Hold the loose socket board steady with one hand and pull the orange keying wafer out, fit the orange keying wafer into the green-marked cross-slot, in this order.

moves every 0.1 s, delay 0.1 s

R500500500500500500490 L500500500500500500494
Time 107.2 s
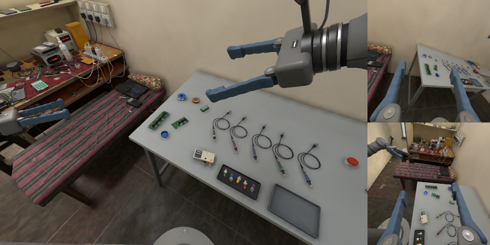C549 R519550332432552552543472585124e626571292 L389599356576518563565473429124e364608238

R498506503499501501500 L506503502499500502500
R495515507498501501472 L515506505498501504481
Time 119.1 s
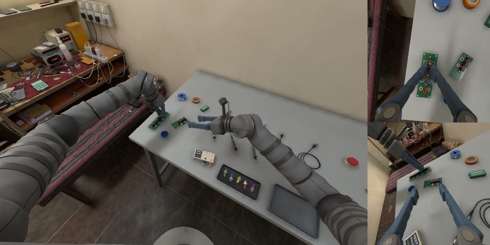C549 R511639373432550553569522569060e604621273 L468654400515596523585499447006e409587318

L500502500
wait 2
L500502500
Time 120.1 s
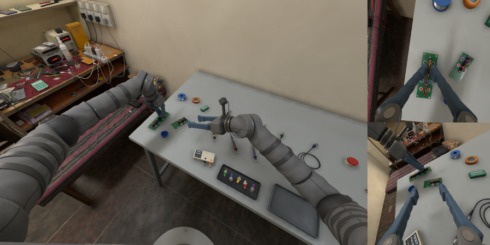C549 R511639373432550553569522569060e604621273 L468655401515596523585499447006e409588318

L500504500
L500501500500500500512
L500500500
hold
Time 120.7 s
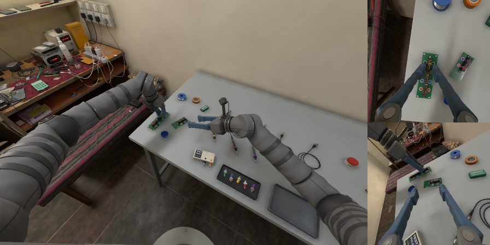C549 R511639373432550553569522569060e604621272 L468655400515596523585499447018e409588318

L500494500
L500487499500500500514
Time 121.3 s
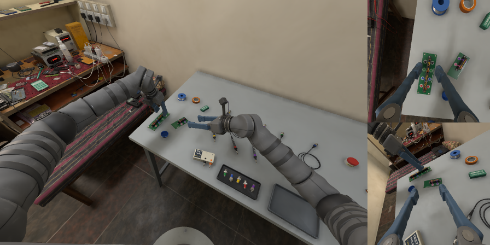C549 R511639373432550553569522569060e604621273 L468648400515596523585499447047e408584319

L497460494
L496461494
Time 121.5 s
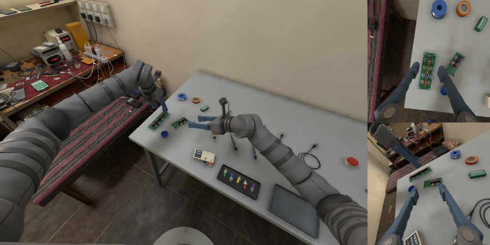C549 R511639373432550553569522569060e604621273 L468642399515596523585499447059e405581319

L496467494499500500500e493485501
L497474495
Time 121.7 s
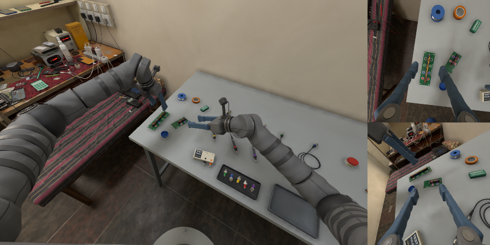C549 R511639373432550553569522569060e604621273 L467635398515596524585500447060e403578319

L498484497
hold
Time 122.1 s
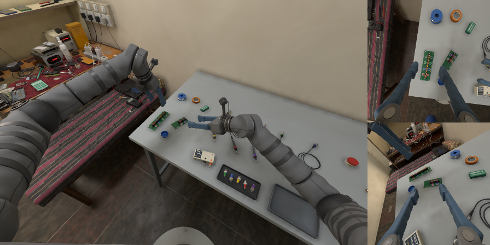C549 R511639373432550553569522569060e604621273 L466628397515596523585499447060e402575320

hold
hold
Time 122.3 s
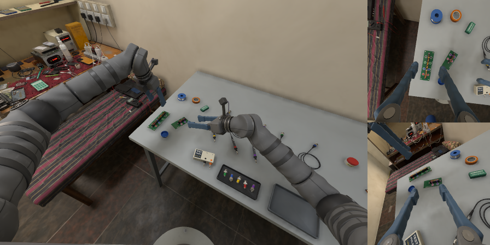C549 R511639373432550553569522569060e604621273 L466628397515596523585499447060e402575320

hold
hold
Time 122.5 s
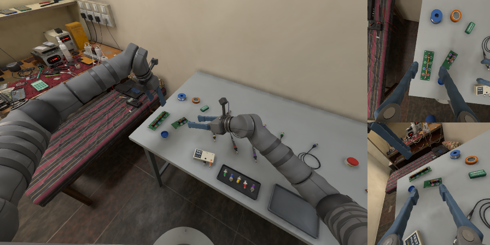C549 R511639373432550553569522569060e604621273 L466628397515596523585499447060e402575320

hold
hold
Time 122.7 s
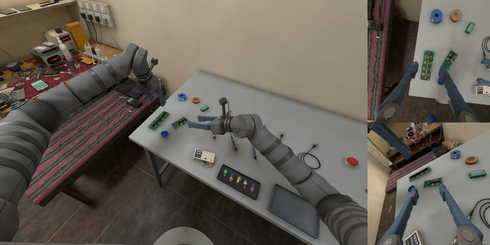C549 R511639373432550553569522569060e604621273 L466628397515596523585499447060e402575320

hold
hold
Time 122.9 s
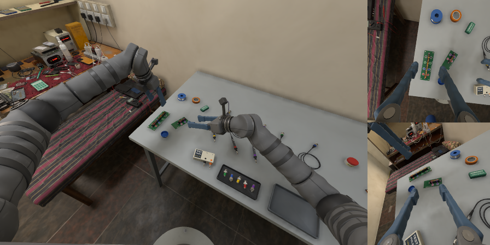C549 R511639373432550553569522569060e604621273 L466628397515596523585499447060e402575320

hold
hold
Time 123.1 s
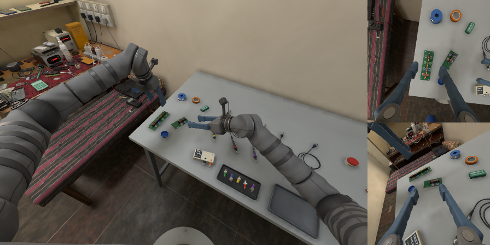C549 R511639373432550553569522569060e604621273 L466628397515596523585499447060e402575320

done
